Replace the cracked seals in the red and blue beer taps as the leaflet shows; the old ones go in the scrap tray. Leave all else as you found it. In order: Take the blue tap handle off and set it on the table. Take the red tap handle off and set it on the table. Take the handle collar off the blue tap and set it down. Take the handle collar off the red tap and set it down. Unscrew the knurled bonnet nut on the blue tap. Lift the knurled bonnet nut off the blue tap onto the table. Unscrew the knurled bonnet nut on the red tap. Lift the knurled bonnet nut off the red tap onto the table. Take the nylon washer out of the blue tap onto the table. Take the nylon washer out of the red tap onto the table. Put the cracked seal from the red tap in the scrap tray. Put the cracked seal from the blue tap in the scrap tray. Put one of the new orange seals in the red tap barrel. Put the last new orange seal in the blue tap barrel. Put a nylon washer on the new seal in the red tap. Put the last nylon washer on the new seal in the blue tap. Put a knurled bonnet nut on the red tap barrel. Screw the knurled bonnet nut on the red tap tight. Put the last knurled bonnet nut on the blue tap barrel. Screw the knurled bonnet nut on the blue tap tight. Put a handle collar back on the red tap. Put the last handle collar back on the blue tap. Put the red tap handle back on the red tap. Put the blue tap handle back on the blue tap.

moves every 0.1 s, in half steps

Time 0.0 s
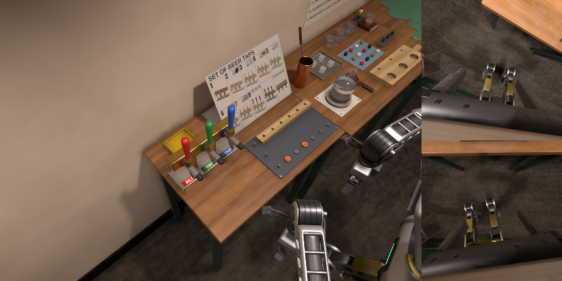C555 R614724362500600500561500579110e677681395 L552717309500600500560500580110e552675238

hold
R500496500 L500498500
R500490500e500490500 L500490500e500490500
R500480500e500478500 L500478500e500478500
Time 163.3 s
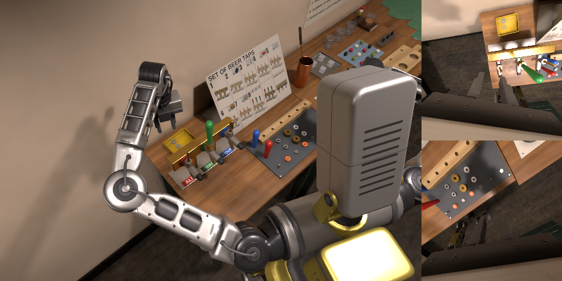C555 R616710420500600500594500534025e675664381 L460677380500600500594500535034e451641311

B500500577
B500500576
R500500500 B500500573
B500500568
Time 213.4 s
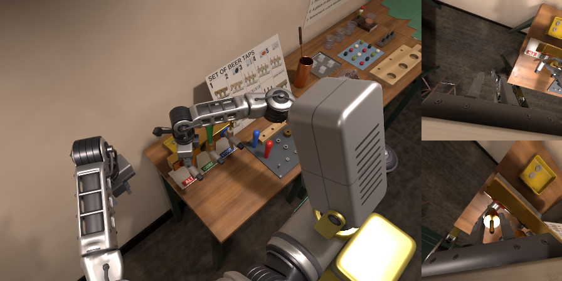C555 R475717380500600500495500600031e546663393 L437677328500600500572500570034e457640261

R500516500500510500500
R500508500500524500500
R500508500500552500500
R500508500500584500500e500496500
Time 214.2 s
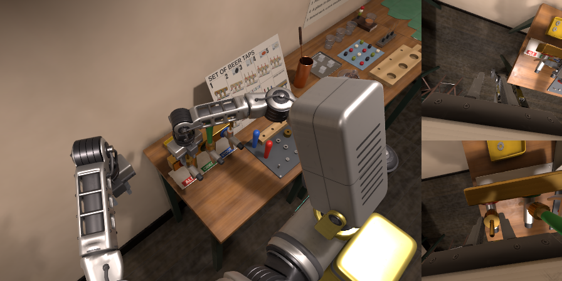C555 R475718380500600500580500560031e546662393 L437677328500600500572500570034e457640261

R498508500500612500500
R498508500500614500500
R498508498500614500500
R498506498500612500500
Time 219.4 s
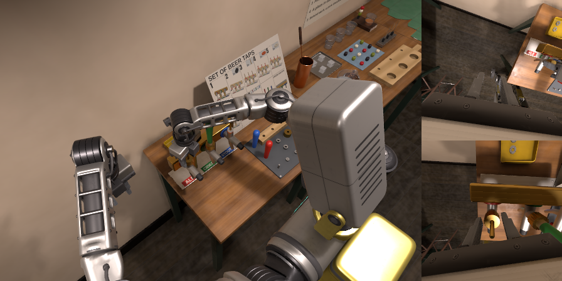C555 R475719380500600500547500588041e546664393 L437677328500600500572500570034e457640261

R500500500502404500500
R500500500502434500500
R500500500500462500500
hold
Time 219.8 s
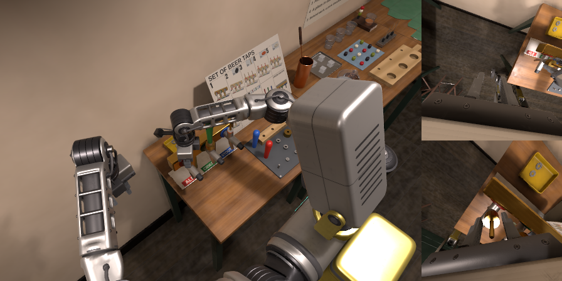C555 R475719380500600500496500600041e546664393 L437677328500600500572500570034e457640261

R500500500500496500500
hold
hold
R500500500500500500460
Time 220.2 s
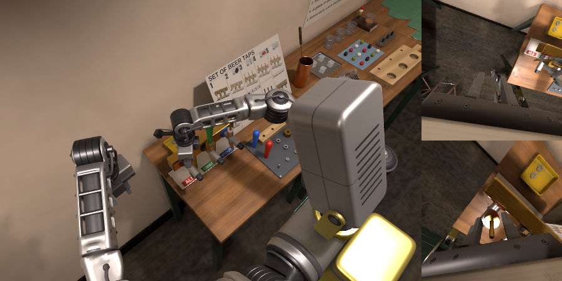C555 R475719380500600500494500600041e546664393 L437677328500600500572500570034e457640261

R500500500500500500460
R500500500500500500469
hold
R500500500500510500500
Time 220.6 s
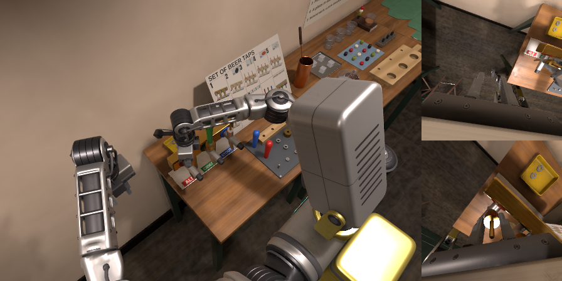C555 R475719380500600500495500600031e546664393 L437677328500600500572500570034e457640261

R500500500500526500500
R500500500500552500500
R500500500500582500500e498488498
R500500500500602500500
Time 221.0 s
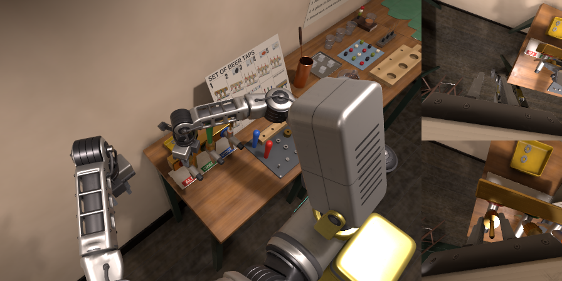C555 R475719380500600500541500591031e546663393 L437677328500600500572500570034e457640261

R500500500500610500500
R500500500498612500500
R500500500498612500500
R500500500500612500500
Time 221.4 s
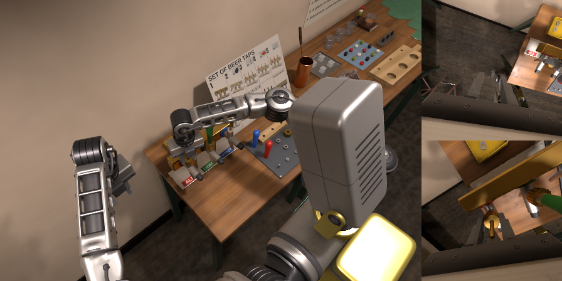C555 R475719380500600500591500542031e546662393 L437677328500600500572500570034e457640261

R498500500500610500500
R498500500500610500500
R498500500500612500500
R498500500500612500500
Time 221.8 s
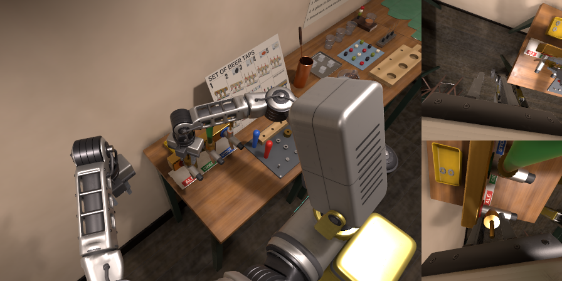C555 R475719380500600500593500462031e546661393 L437677328500600500572500570034e457640261

R498500500500610500500
R498500500500610502500
R498500500500612502500
R498500500500612500500
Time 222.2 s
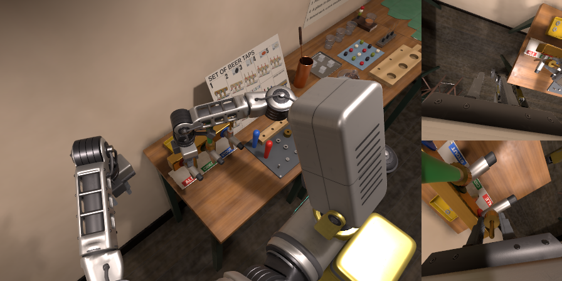C555 R476719380500600500525500403031e546660393 L437677328500600500572500570034e457640261

R498500500500612500500
R498500500500612502500
R498500500500610500500
R498500502500610500500
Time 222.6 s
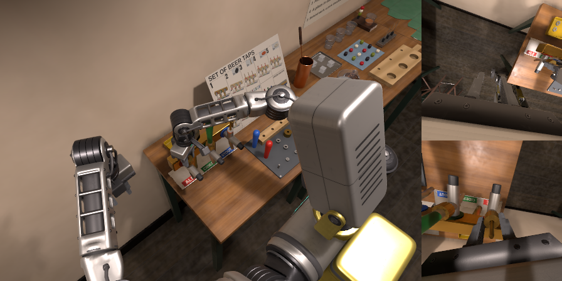C555 R476719380500600500456500410031e546659392 L437677328500600500572500570034e457640261

R498500502500612500500e501488496
R498500502500612500500
R498500502500610500500
R498500502502596500500
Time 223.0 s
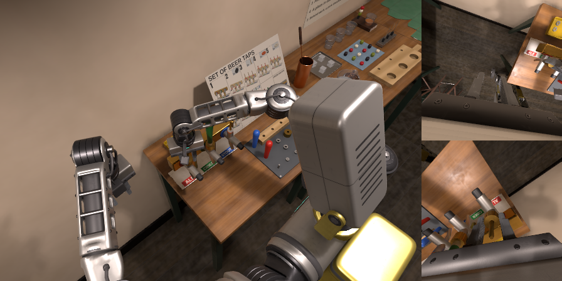C555 R475719380500600500402500480031e546657392 L437677328500600500572500570034e457640261

R498500502500568500500
R498500502500538500500
R498500502500516500500
hold
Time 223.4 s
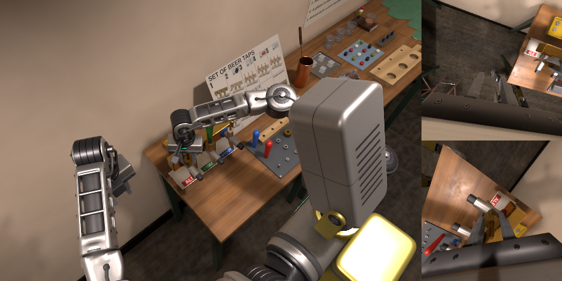C555 R475719380500600500400500505031e546657391 L437677328500600500572500570034e457640261

hold
R500500502500500500511
hold
hold
